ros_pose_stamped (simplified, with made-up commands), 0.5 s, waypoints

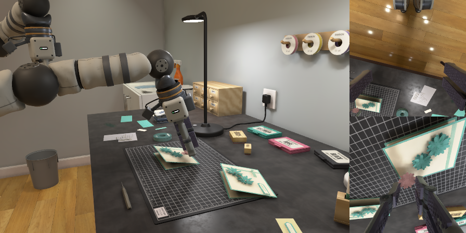R 692 -298 52, 32 -7 -94, 54 83 12, 29. L 404 -38 195, 0 0 -100, 0 100 0, 120. Camera 296 -817 298, 54 80 -24, 82 -56 -3
right_pose: {position: {x: 0.6919, y: -0.2975, z: 0.0521}, orientation: {x: 0.288, y: 0.943, z: 0.014, w: 0.166}}
right_gripper: {position: 0.0285}
left_pose: {position: {x: 0.4042, y: -0.0380, z: 0.1950}, orientation: {x: 0.000, y: 1.000, z: 0.000, w: 0.000}}
left_gripper: {position: 0.1200}

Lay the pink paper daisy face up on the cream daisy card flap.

right_pose: {position: {x: 0.6953, y: -0.2931, z: 0.0374}, orientation: {x: 0.313, y: 0.933, z: 0.012, w: 0.174}}
left_pose: {position: {x: 0.4043, y: -0.0381, z: 0.1950}, orientation: {x: 0.000, y: 1.000, z: 0.000, w: 0.000}}
